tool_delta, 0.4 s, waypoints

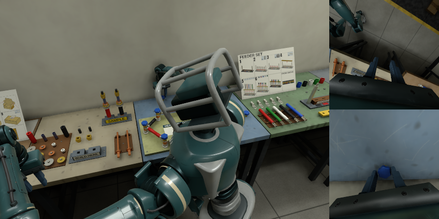R -61 789 1154, 0 100 0, -91 0 -41, 39. L -441 555 347, 1 100 0, -90 1 -43, 33. Base. Camera 822, -3 62 79, 100 6 0

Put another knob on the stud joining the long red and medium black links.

R500500498500500500484 L500500500
